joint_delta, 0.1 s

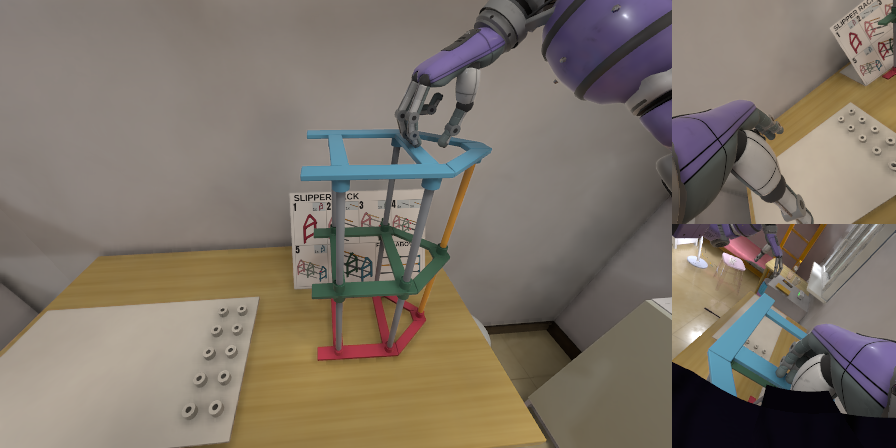R joints 120 32 -60 60 114 -102 -51, 533 -143 485, 1 4 -100, -3 100 4, 29, tips 15 23 124, 23 67 124, 6 68 124, -10 40 66. L joints -2 60 71 125 83 -105 7, 293 457 365, 0 0 -100, -100 0 0, 96, tips 15 12 123, 21 -106 124, 4 -106 125, -13 -107 122. Torso joints 470. Base. Head 0 36. Camera 153 1 595, 81 0 -59, 0 -100 0

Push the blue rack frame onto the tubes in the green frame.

R503497503500494496501504t500500500i501505503m500505502r500500499 L501500502499501499500500 T499 B500500500 E500500
